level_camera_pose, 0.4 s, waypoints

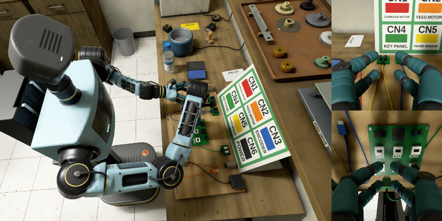R 66 775 404, -5 100 -3, 10 -2 -99, 10, tips 19 -13 131, 19 13 131, -19 14 131, -19 -14 131. L 75 760 540, 96 28 9, 10 0 -100, 26, tips 19 21 131, 19 -21 131, -19 -21 131, -19 21 131. Base. Camera 879, -6 86 51, 100 7 0
R516694351495600497510498401010t500500500i500500500m500500500r500500500 L519690385596528509510500400026t500500500i500500500m500500500r500500500 B500500500

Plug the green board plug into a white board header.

R516704355474597496510498400010i500500501m500491497r500508497 L519690385596528509509500400026t500499500i500500501m500500501
